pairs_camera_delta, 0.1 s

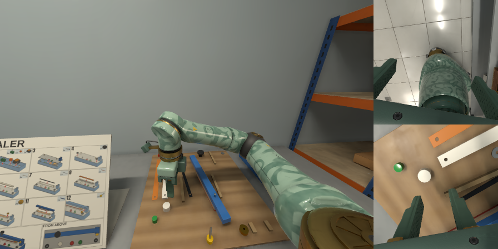R -47 205 408, 0 93 36, 13 -35 93, 38. L -369 416 -83, 5 95 30, 25 -31 92, 110. Base. Head -46 20. Camera 425, 0 -94 -35

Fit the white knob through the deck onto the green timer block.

R: position x=-17 y=+21 z=-6 rotation rx=+0.0 ry=-3.3 rz=-1.2 | L: position x=+0 y=+0 z=+0 | base forward=+0 left=+0 turn_left=+0.0
